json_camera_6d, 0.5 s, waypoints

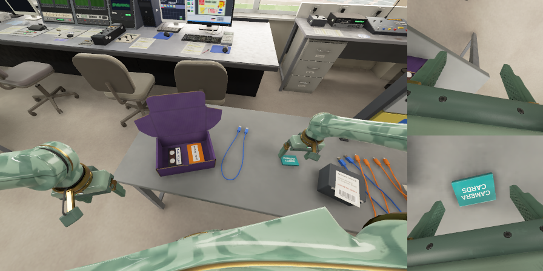R 405 91 653, 0 61 79, -100 -5 4, 106. L -300 184 442, -1 61 79, -98 14 -12, 88. Base. Head -11 53. Camera 626, 0 -61 -80
{"right": {"position": [0.405, 0.091, 0.653], "rotation": [-0.063, 0.787, -0.613, -0.998, -0.049, 0.040], "gripper": 0.106}, "left": {"position": [-0.300, 0.184, 0.442], "rotation": [0.186, 0.779, -0.599, -0.983, 0.142, -0.119], "gripper": 0.088}, "base": [0.000, 0.000, 0.000], "head": [-0.200, 0.920]}

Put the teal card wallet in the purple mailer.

{"right": {"position": [0.405, 0.111, 0.681], "rotation": [-0.063, 0.790, -0.609, -0.998, -0.047, 0.041], "gripper": 0.106}, "left": {"position": [-0.300, 0.184, 0.443], "rotation": [0.186, 0.778, -0.600, -0.983, 0.143, -0.119], "gripper": 0.088}, "base": [0.000, 0.000, 0.000], "head": [-0.200, 0.920]}
